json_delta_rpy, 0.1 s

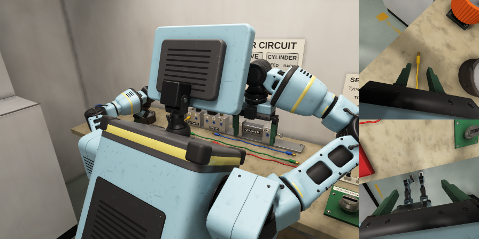R 339 -137 265, 0 0 -100, 0 -100 0, 110. L 470 609 81, -24 44 -86, 88 47 0, 40. Base. Camera -347 -403 647, 71 59 -40, 61 -79 -7

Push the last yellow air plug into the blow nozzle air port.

{"left": {"position": {"x": -4.6, "y": 9.4, "z": -7.6}, "rotation": {"roll": -0.3, "pitch": 0.1, "yaw": 2.3}}}
